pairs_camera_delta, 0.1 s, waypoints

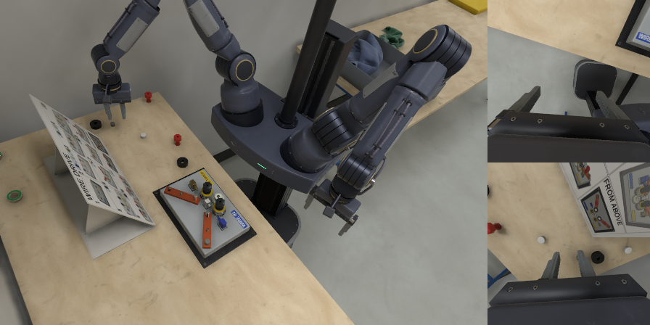R -439 -163 1142, -14 63 77, -96 10 -26, 34. L 233 159 953, -14 63 77, -75 -58 33, 110. Base. Camera 1791, 15 -63 -77

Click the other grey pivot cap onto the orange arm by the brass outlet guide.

R: position x=-35 y=-28 z=+29 rotation rx=+0.4 ry=-1.2 rz=-1.6 | L: position x=+0 y=+0 z=+0 rotation rx=-0.1 ry=+0.0 rz=+0.0 | base forward=+0 left=+0 turn_left=-0.1
